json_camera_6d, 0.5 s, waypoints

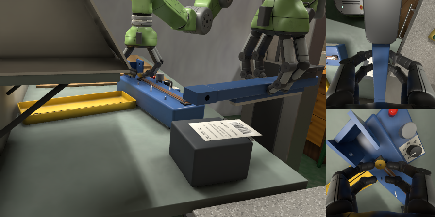R -69 -96 868, -6 95 32, 99 8 -7, 23, tips 19 -19 131, 18 20 130, -18 16 130, -18 -17 130. L 196 -47 535, -5 94 35, 52 32 -79, 29, tips 19 22 146, 18 -23 146, -18 -23 146, -18 22 146. Base. Camera 292, 5 -94 -35
{"right": {"position": [-0.069, -0.096, 0.868], "rotation": [0.089, -0.312, 0.946, 0.994, 0.081, -0.067], "gripper": 0.023, "thumb": [0.019, -0.019, 0.131], "index": [0.018, 0.020, 0.130], "middle": [-0.018, 0.016, 0.130], "ring": [-0.018, -0.017, 0.130]}, "left": {"position": [0.196, -0.047, 0.535], "rotation": [0.856, -0.139, 0.499, 0.515, 0.323, -0.794], "gripper": 0.029, "thumb": [0.019, 0.022, 0.146], "index": [0.018, -0.023, 0.146], "middle": [-0.018, -0.023, 0.146], "ring": [-0.018, 0.022, 0.146]}, "base": [0.000, 0.000, 0.000]}

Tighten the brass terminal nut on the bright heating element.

{"right": {"position": [-0.060, -0.096, 0.871], "rotation": [-0.508, -0.295, 0.809, 0.860, -0.135, 0.491], "gripper": 0.022, "thumb": [0.019, -0.019, 0.131], "index": [0.018, 0.019, 0.131], "middle": [-0.018, 0.018, 0.130], "ring": [-0.018, -0.019, 0.130]}, "left": {"position": [0.196, -0.048, 0.534], "rotation": [0.856, -0.138, 0.499, 0.515, 0.323, -0.794], "gripper": 0.014, "thumb": [0.019, -0.011, 0.129], "index": [0.017, 0.023, 0.118], "middle": [-0.019, 0.023, 0.118], "ring": [-0.019, -0.024, 0.117]}, "base": [0.001, 0.000, 0.000]}
